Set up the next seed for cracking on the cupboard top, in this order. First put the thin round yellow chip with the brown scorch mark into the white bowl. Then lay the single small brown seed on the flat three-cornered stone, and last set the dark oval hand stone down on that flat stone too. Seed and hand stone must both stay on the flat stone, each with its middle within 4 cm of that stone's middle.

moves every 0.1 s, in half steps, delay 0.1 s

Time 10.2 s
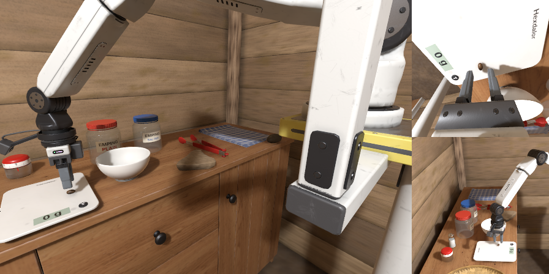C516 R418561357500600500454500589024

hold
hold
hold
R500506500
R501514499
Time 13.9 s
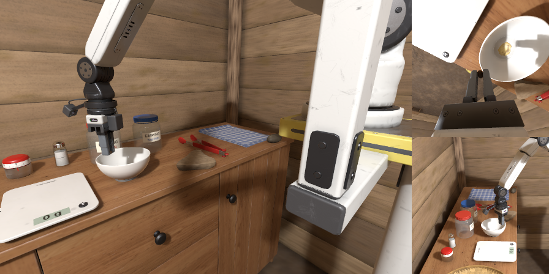C516 R441545372500600500520500598009

R554506532500538500500
R555506531500538500500
R554506532500538500500
R554506532500536500500
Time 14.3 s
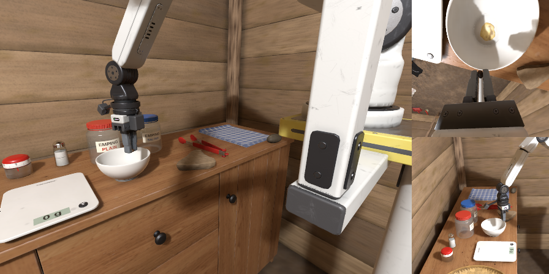C516 R453546379500600500546501589009

R554506532501536499500
R554506532501538499500
R555506534500538500500
R555506534500538500500
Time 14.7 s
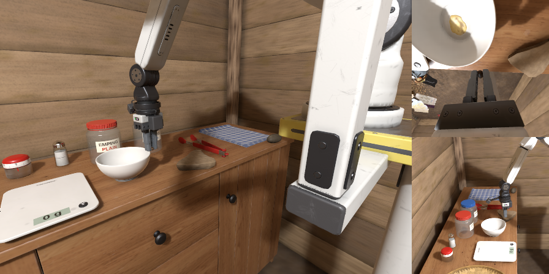C516 R464548386500600500569500572009

R557506532500538500500
R558506534500536500500
R559506535500536500500
R561508537499538499500
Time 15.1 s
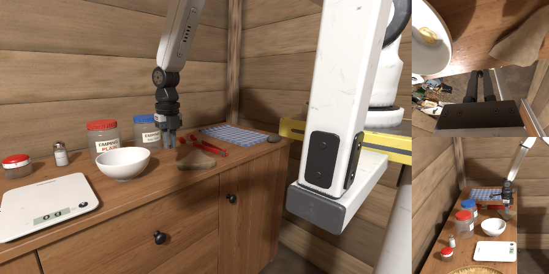C516 R476549393500600500586500551009

R562514538500538500500
R559528535500536500500
R551542529501534499500
R534550520501528499500
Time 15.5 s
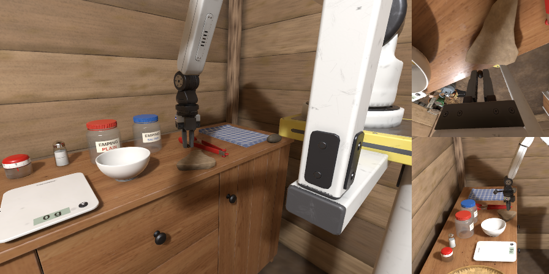C516 R489554401500600500597501525009

R518552511500518500500
R507542505
R501528501
R500512500
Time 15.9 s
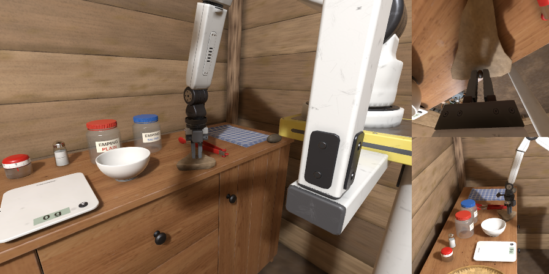C516 R493563403500600500599500514009

hold
hold
R500500500500500500514
hold
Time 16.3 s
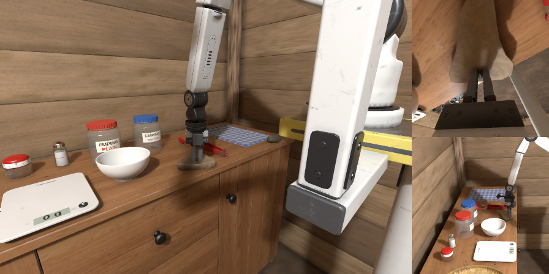C516 R493564403500600500599500515009

hold
hold
R500488500
R501468501
R515454513500506500500
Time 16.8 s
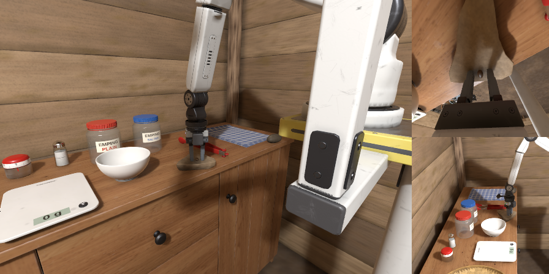C516 R493563403500600500599500514023

R541454530500516500500
R563466548500524500505
R578482559499528499500
R586492565499530499505
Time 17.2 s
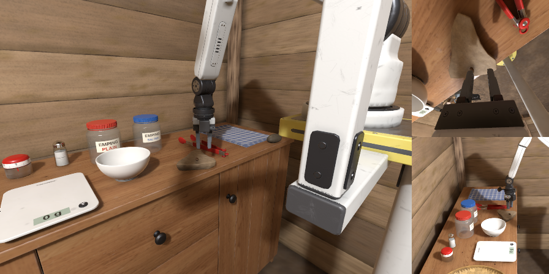C516 R502554410500600500600500502028

R587494566500532500500
R586494568501534499504
R585494566501534499500
R586494565500536500505
